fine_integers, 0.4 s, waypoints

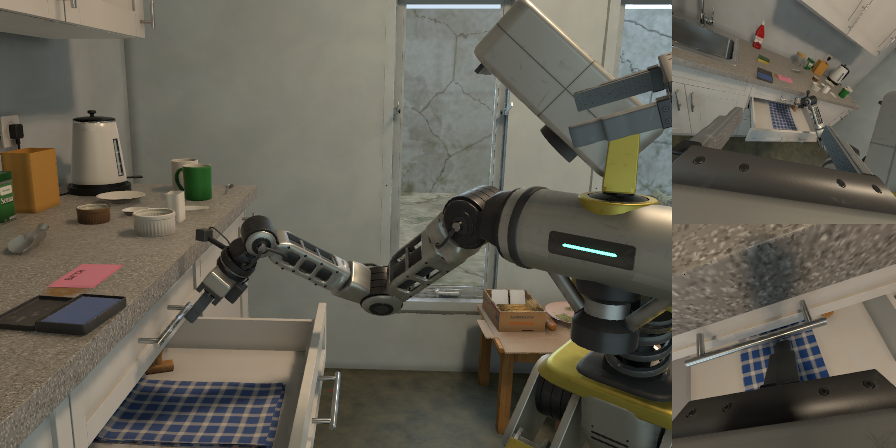R 361 -637 183, 41 -50 -77, -77 -64 1, 0. L 297 66 585, 34 -88 -32, -87 -42 24, 110. Camera 896 352 613, -66 -72 -22, -74 67 1
36060,-63709,18325,24512,-11454,8856,0,29714,6583,58535,18379,-9424,11070,11000

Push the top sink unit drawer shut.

36514,-64113,18280,24539,-11415,8890,14,29712,6583,58528,18377,-9426,11065,11000
